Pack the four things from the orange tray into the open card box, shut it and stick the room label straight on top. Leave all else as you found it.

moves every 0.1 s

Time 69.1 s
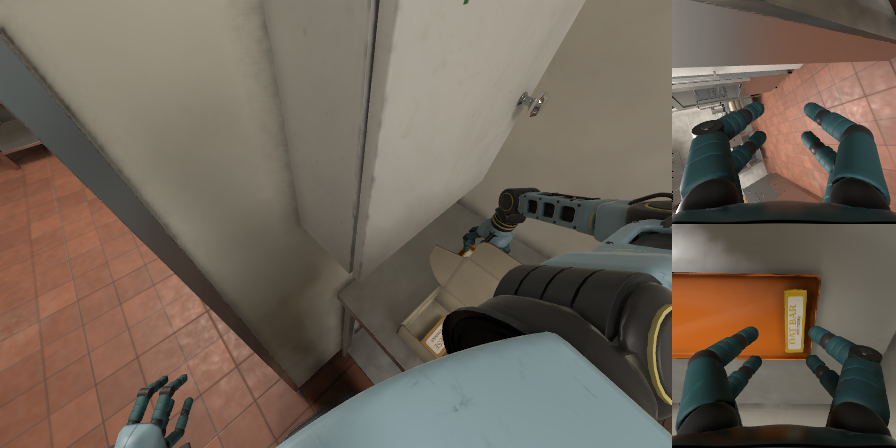C550 R611666358500600500434500575052t519466631i519534631m481534631r481466631e607565297 L420650266495558582503582442040t519528631i519472631m481472631r481528631e391572168 E469550

hold
hold
hold
R497509502500499500500
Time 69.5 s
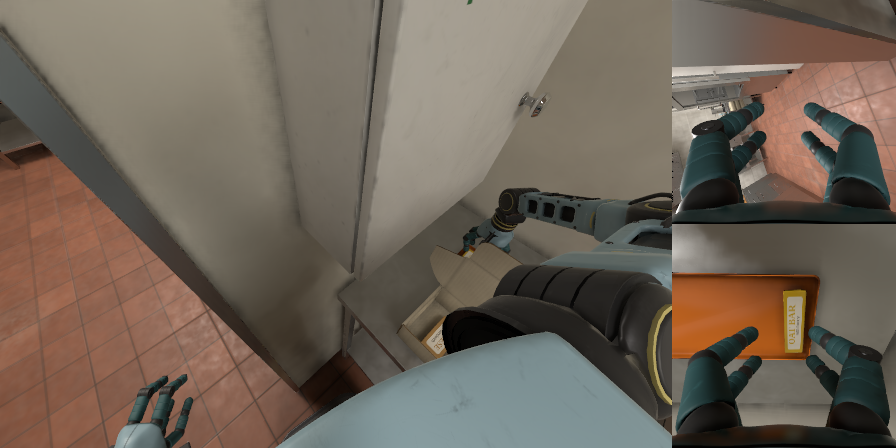C550 R611666358500600500434500575052t519466631i519534631m481534631r481466631e607565297 L420650265495558582503582442040t519528631i519472631m481472631r481528631e391572168 E469550

R495519505
R495527507
R495531504501499500500
R496528501
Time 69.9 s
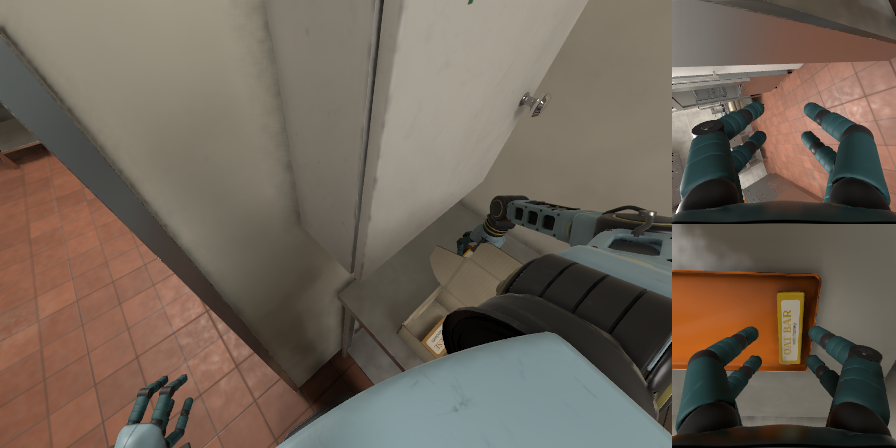C550 R610675360500600500433500574052t519466631i519534631m481534631r481466631e604573298 L420650265495558581503582442040t519528631i519472631m481472631r481528631e391572168 E469550

R498522499
R499515499
R500511499
R502506497
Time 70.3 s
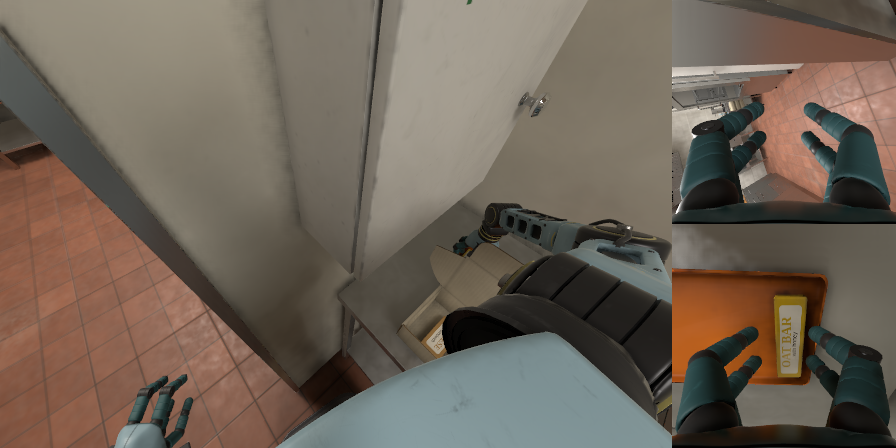C550 R610681360500600500432500574052t519466631i519534631m481534631r481466631e601581298 L420650265495558581503582442040t519528631i519472631m481472631r481528631e391572168 E469550

R504503495
R506500493
R506500492
R504501494
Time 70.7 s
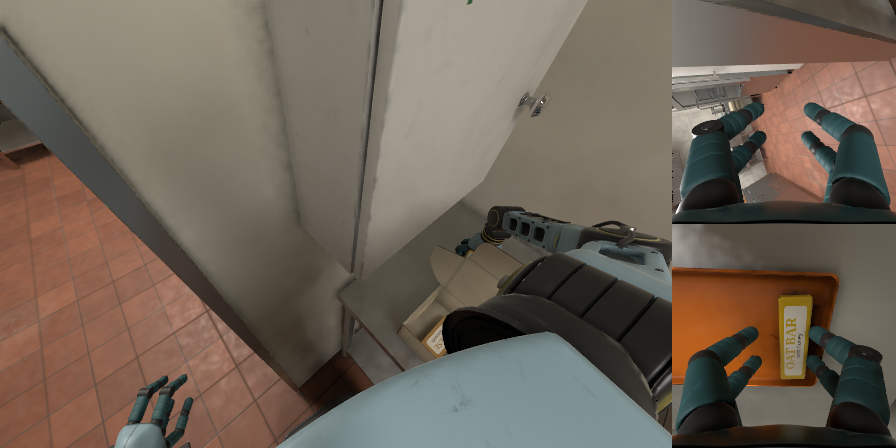C550 R611681358500600501432500574052t519466631i519534631m481534631r481466631e601580298 L420650265495558582503582442040t519528631i519472631m481472631r481528631e391572168 E469550

R501504497
R499507500
R499509500
hold
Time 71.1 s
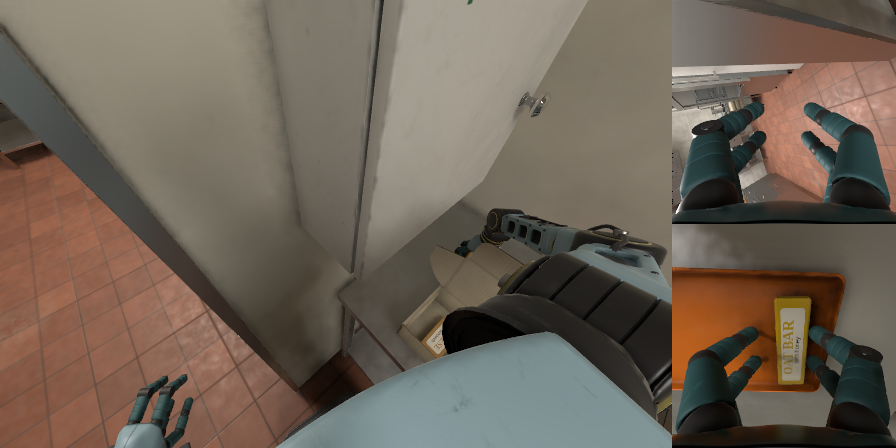C550 R611684358500600500432500574052t519466631i519534631m481534631r481466631e600582297 L420650265495558582503582442040t519528631i519472631m481472631r481528631e392572168 E469550

hold
hold
R499499499t500505500i500495500m500495500r500505500
hold
Rt500505500
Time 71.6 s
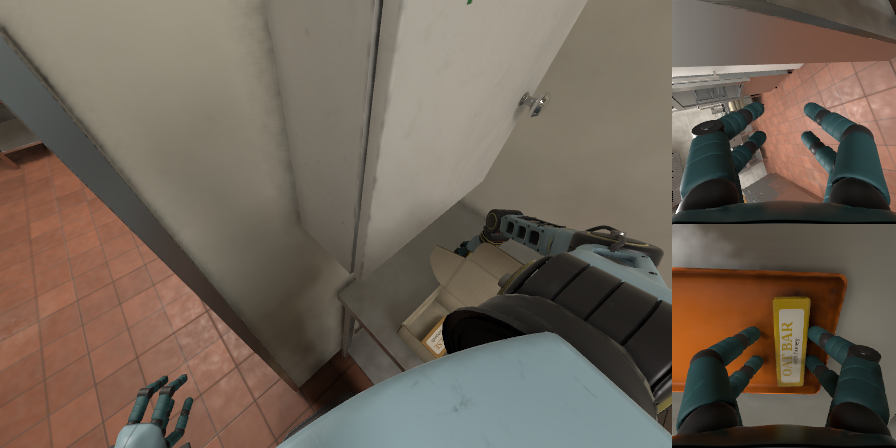C550 R611684358500600500432500574046t519469631i519531631m481531631r481468631e600583298 L420650265495558582503582442040t519528631i519472631m481472631r481528631e391572168 E469550

Rt500505500i500495500m500495500r500505500
Rt500505500i500495500m500495500r500505500
Rt500505500
Rt500505500i500495500m500495500r500505500
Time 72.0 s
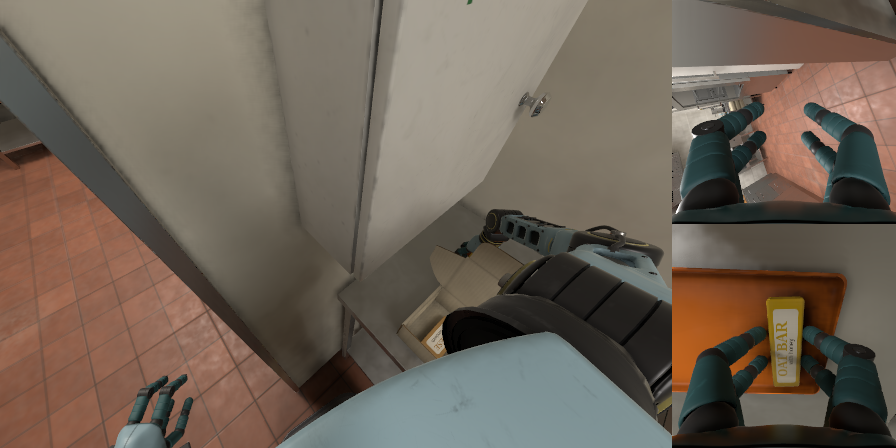C550 R611684358500600500432500574035t519475631i519526631m481527631r481473631e600583298 L420650265495558582503582442040t519528631i519472631m481472631r481528631e391572168 E469550

Rt500504500i500496500m500495500r500505500
Rt500504500i500496500
Rt500499500i500501500m500501500r500505500
Rt500503499i500496499m500495499r500504499
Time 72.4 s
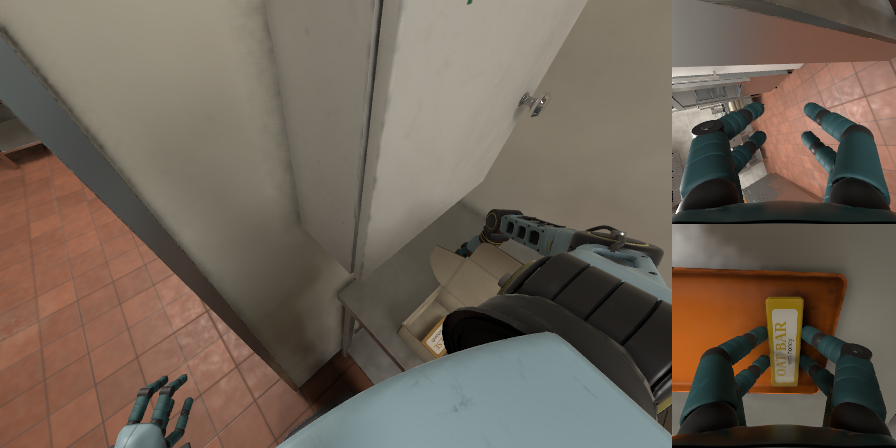C550 R611684358500600500432500574032t519477631i519525631m481525631r481477631e600583298 L420650265495558582503582442040t519528631i519472631m481472631r481528631e391572168 E469550

Rt500506498i500490497m500490497r500508497
Rt500509497i500485496m500485496r500512496
hold
hold
R501483499t500508498
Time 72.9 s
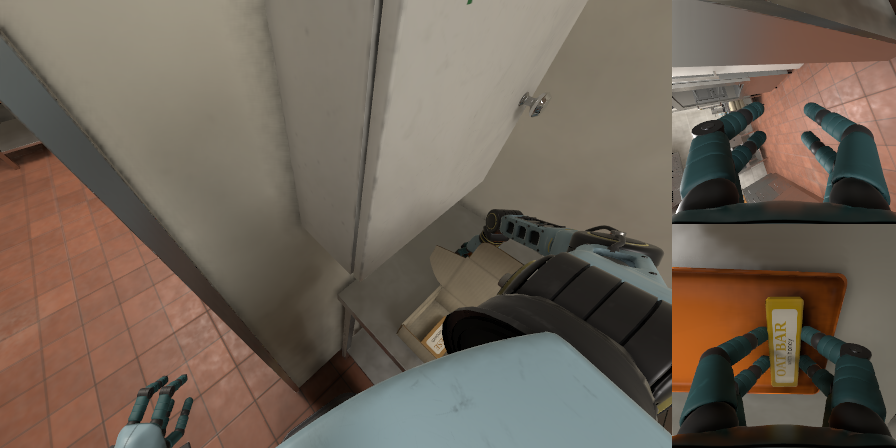C550 R611684358500600500432500574029t519478630i519523631m481523631r481478631e600583298 L420650265495558582503582442040t519528631i519472631m481472631r481528631e391572168 E469550

R501467499
R501456499
R499457499
R496461499e510457505
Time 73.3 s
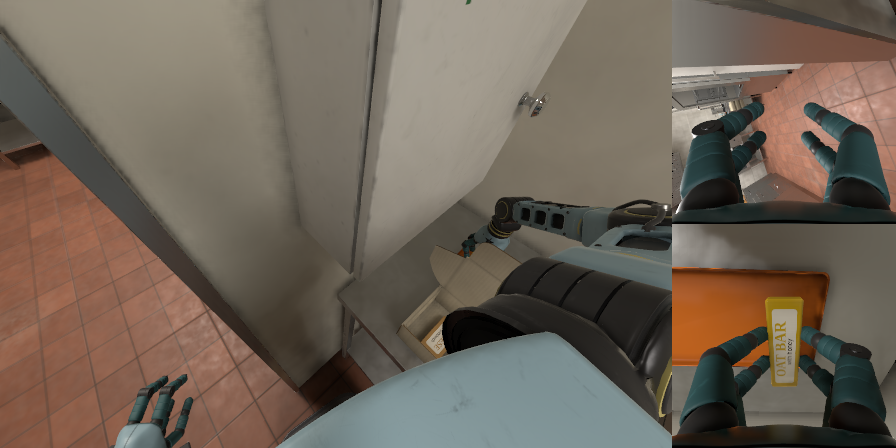C550 R612670358501600501433499574029t519478630i519523631m481523631r481478631e605569298 L420650266495558582503582442040t519528631i519472631m481472631r481528631e391572168 E469550

R495472499e506474502
R496485499e503489499
Re501497500
hold
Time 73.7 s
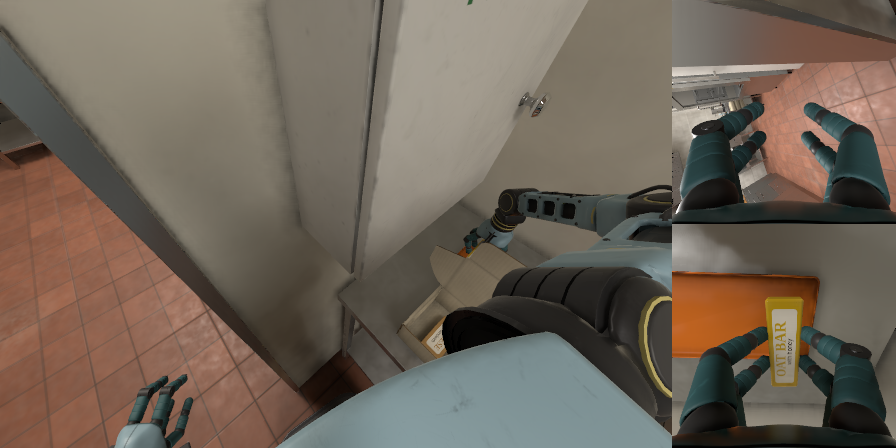C550 R611665358500600501432500574029t519478630i519523631m481523631r481478631e607563298 L420650265495558582503582442040t519528631i519472631m481472631r481528631e392572168 E469550

hold
hold
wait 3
R500499498
hold
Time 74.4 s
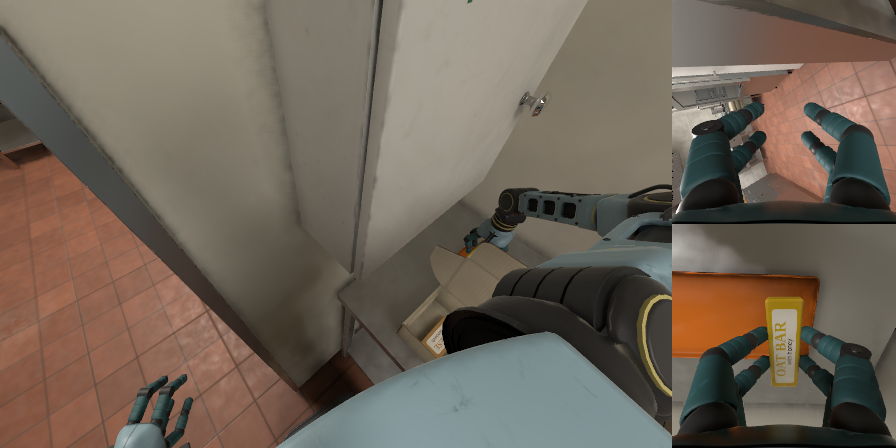C550 R611665358500600500432500574029t519478630i519523631m481523631r481478631e607563298 L420650265495558582503582442040t519528631i519472631m481472631r481528631e391572168 E469550

hold
hold
hold
B496499492
B490497477
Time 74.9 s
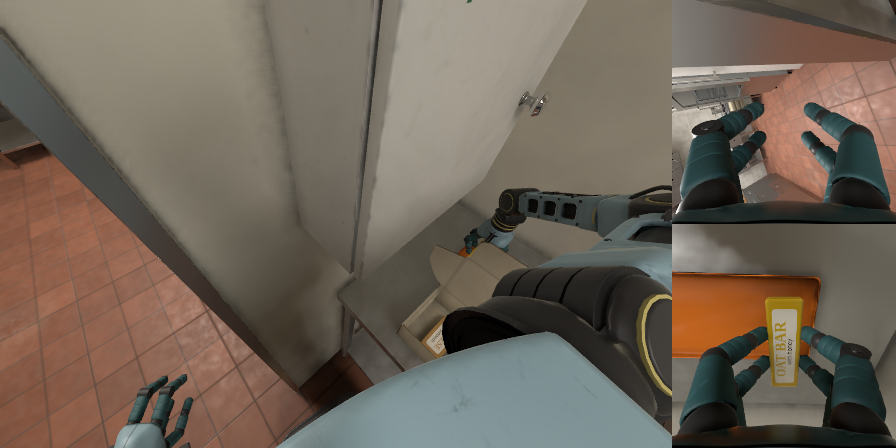C550 R611665358500600500432500574029t519478630i519523631m481523631r481478631e608563297 L420650265496558581503582442040t519528631i519472631m481472631r481528631e392572168 E469550

R501499498500500500500 B482495459
B476494445
B471493436
B469492431
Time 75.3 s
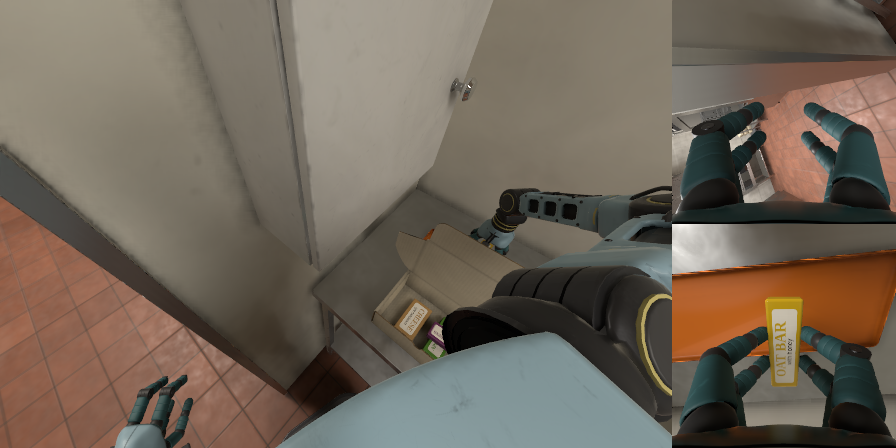C550 R611665357500600500432500574029t519478630i519523631m481523631r481478631e607563297 L420650265495558582503582442040t519528631i519472631m481472631r481528631e391572167 E469550

B469492432
B472493438
B477495449
B485496464
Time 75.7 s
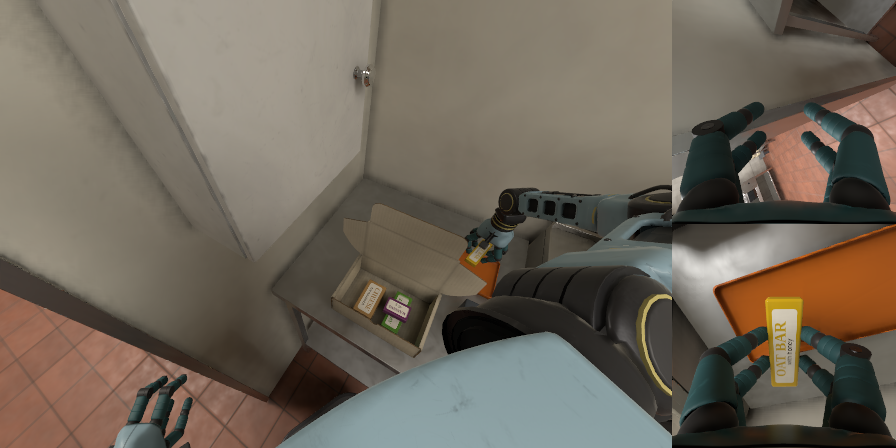C550 R610665358500600500432500574029t519478630i519523631m481523631r481478631e606563298 L419650266495558582503582442040t519528631i519472631m481472631r481528631e390572168 E469550

B493498483
hold
R497499502
hold
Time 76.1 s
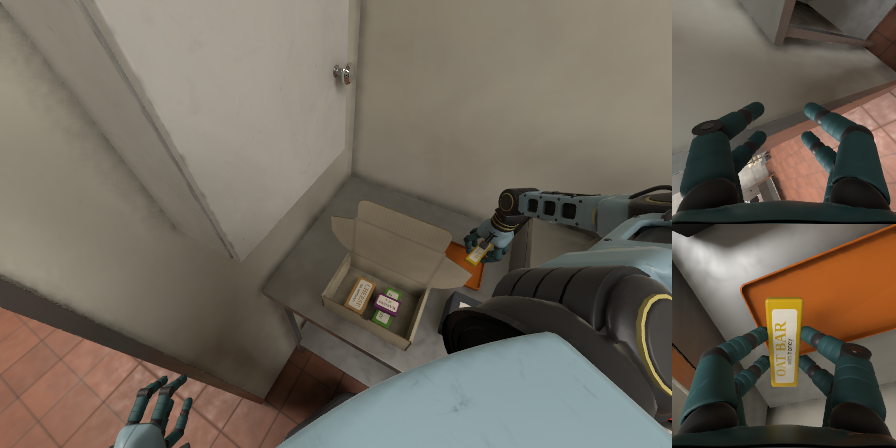C550 R611665358500600500432500574029t519478630i519523631m481523631r481478631e607563298 L420650265495558581503582442040t519528631i519472631m481472631r481528631e391572168 E469550

hold
hold
hold
hold
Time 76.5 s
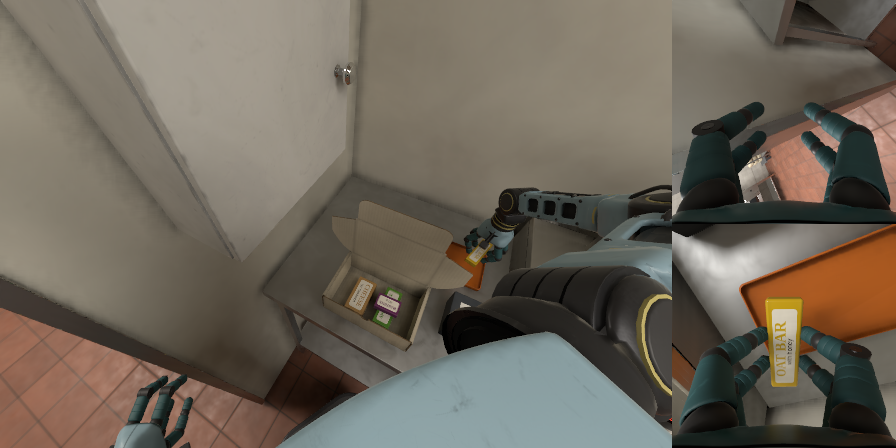C550 R611665358500600500432500574029t519478630i519523631m481523631r481478631e607563298 L420650266495558582503582442040t519528631i519472631m481472631r481528631e391572168 E469550

hold
R498495485500499500500
R499490469500498500500e517517452
R501483450500497500500e520523427
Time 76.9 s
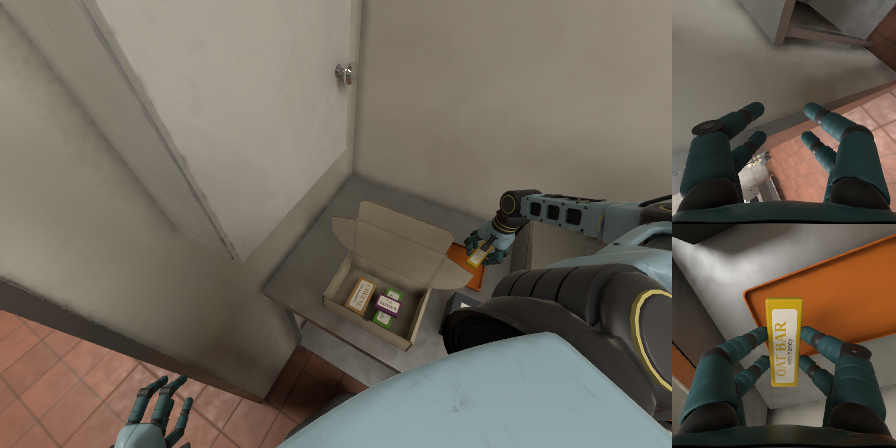C550 R610664354500600500431500573029t519478630i519523631m481523631r481478631e610564291 L420650265495558581503582442040t519528631i519472631m481472631r481528631e392572167 E469550

R502479440500497500500e514526416
R498479434500496500500e504526414
R493482434500496499500e494525417
R485487434500496499500e485523422
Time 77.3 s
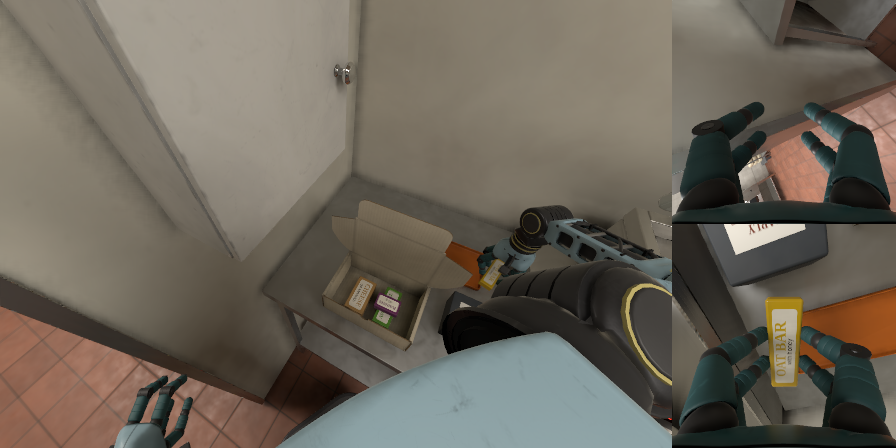C550 R610657334500600501428499570029t519478630i519523631m481523631r481478631e612573263 L420650266495558582503582442040t519528631i519472631m481472631r481528631e391572169 E469550

R478492435500496500500e477521427
R472496436499496500500e470520430
R467498439499496500500e463518435
R460499444499495500500e460516443
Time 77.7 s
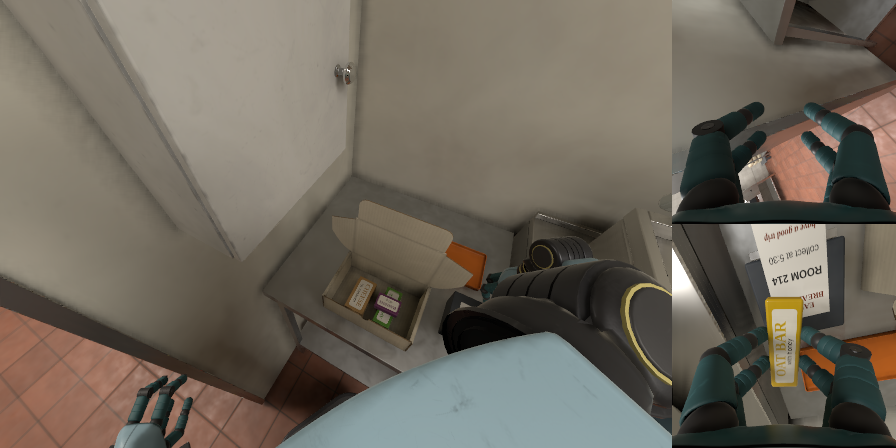C550 R602655312501600501425500566029t519478630i519523631m481523631r481478631e603580237 L420650266495558582503582442040t519528631i519472631m481472631r481528631e391572168 E469550

R452500453499495501500e458515452
R443500471499495501500e470514472
R436499491499495501500
R434499510499495500500
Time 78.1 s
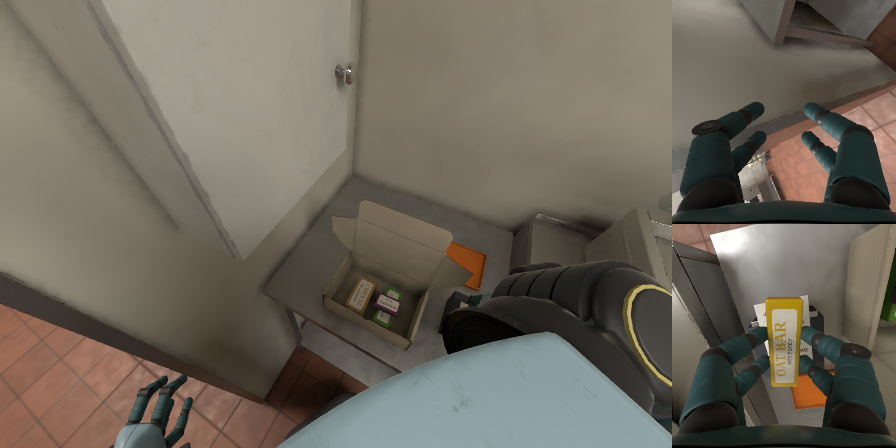C550 R584655300501600501421500562029t519478630i519523631m481523631r481478631e592585226 L420650266495558582503582443040t519528631i519472631m481472631r481528631e392572169 E469550

R435499523499495501500
R437499530499496501500
R438499532499496501500
R438499532500496501500
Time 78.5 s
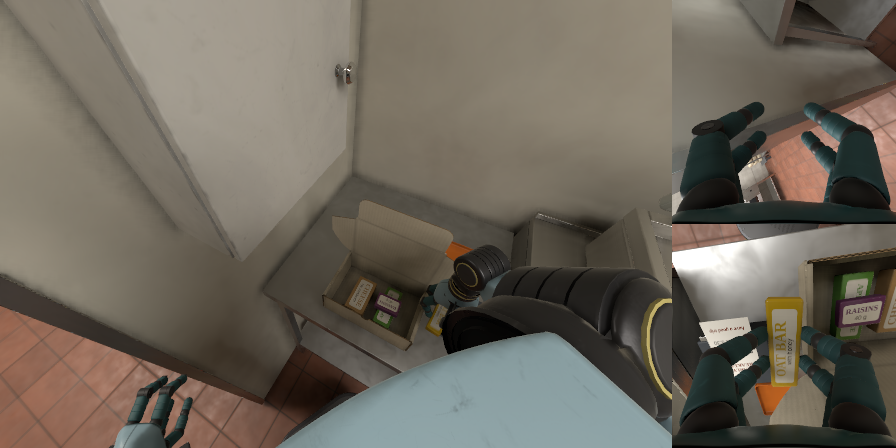C550 R562655308501600500418501558029t519478630i519523631m481523631r481478631e593596239 L420650266495558582503582442040t519528631i519472631m481472631r481528631e391572168 E469550

R438498531500496501500e484537557
R438498531500496501500e476535557
R438498531500495501500e470532557
R439498531500495501500e464528555
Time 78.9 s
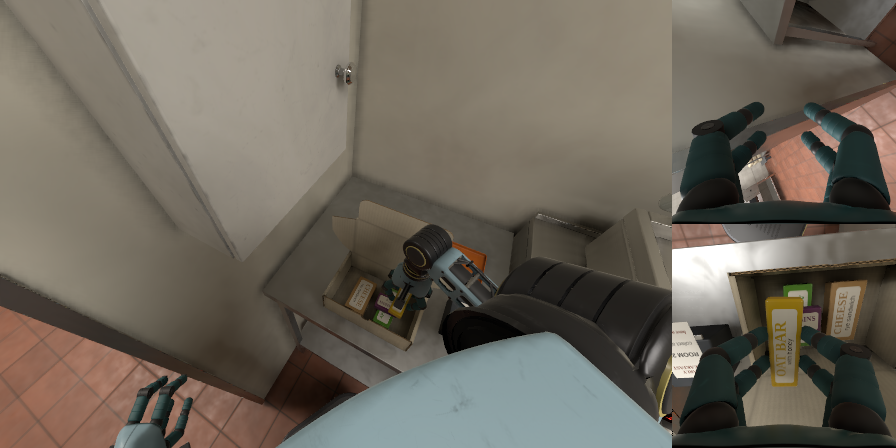C550 R540655319501600500416501554029t519478630i519523631m481523631r481478631e586609259 L420650266495558582503582442040t519528631i519472631m481472631r481528631e392572168 E469550

R440498530500495501500
R446498527
R455498522500497501500
R472499514
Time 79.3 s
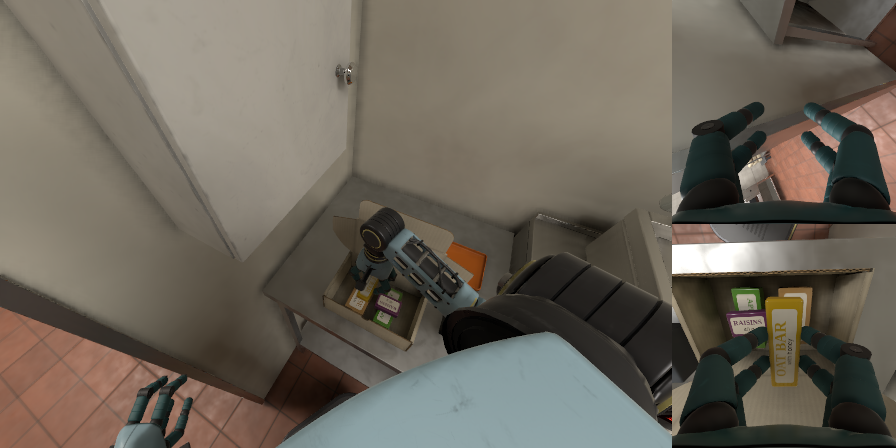C550 R522654329501600499413501550029t519478630i519523631m481523631r481478631e573615276 L420650265495558581503582442040t519528631i519472631m481472631r481528631e392572168 E469550

R486499506
hold
R501499499501500501500
hold
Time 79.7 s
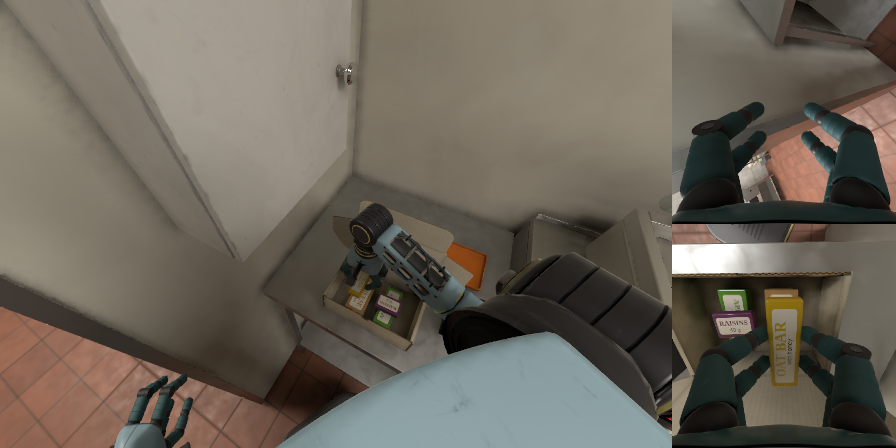C550 R518654331501600500413501549029t519478630i519523631m481523631r481478631e570616278 L420650265495558582503582442040t519528631i519472631m481472631r481528631e392572168 E469550

R501500500
R500502500
R500512499
R501524499
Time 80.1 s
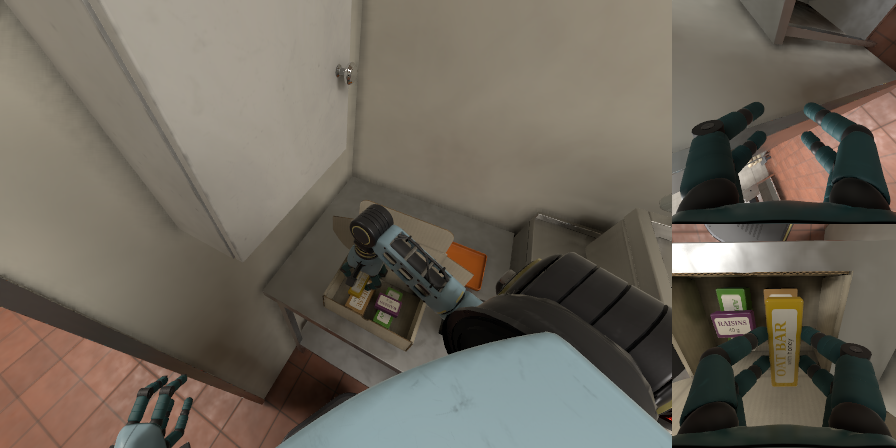C550 R518655331500600500413500549029t519478630i519523631m481523631r481478631e570616278 L420650265495558582503582442040t519528631i519472631m481472631r481528631e392572168 E469550

R501537499
R501544499
R501541498
R501533498
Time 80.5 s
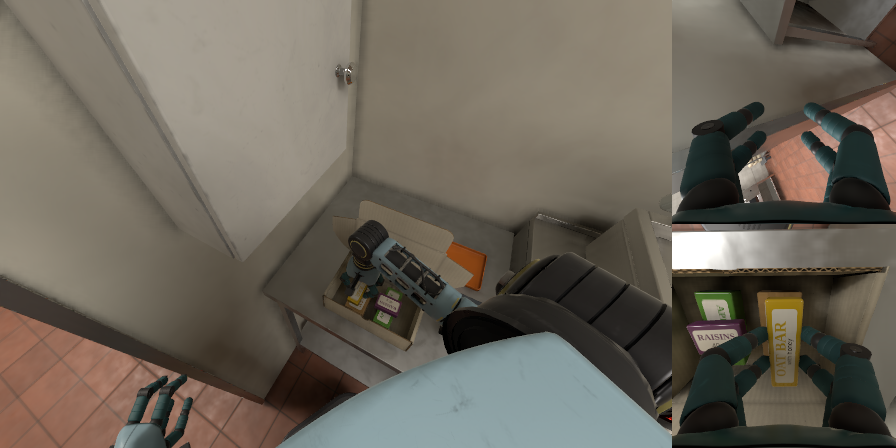C550 R518669331501600500413501549029t519478630i519523631m481523631r481478631e570616276 L420650265495558582503582442040t519528631i519472631m481472631r481528631e392572168 E469550

R501522498
R501515499t500505499i500490497m500490497r500509497
Rt500502499i500497499m500497499r500503499
Rt500499500i500501500m500501500r500499500
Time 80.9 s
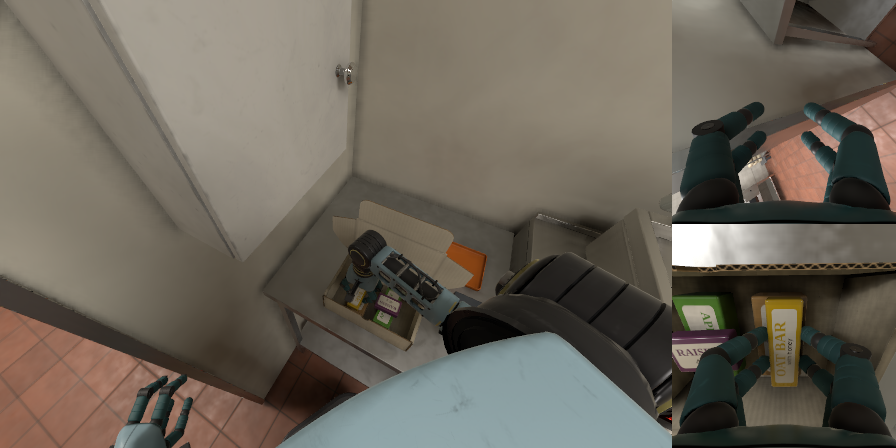C550 R518675331501600500413501549030t519478631i519523631m481523631r481477631e570616275 L420650266495558582503582442040t519528631i519472631m481472631r481528631e392572168 E469550

Rt500497500i500503500m500503500r500497500
Rt500495500i500505500m500505500r500495500
Rt500494500i500506500m500505500r500494500
Ri500504500r500496500
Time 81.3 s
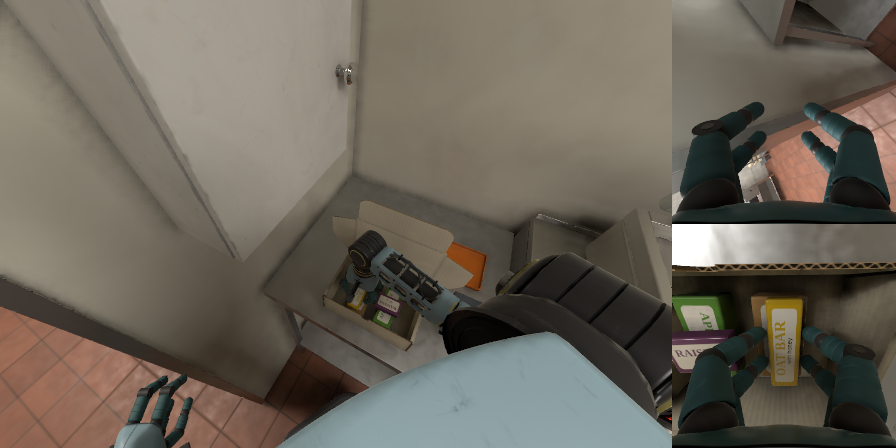C550 R518675331500600500413500549039t519473631i519528631m481528631r481473631e570616275 L420650266495558582503582442040t519528631i519472631m481472631r481528631e392572168 E469550

Ri500502500
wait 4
R501500500
hold
hold
R501486500
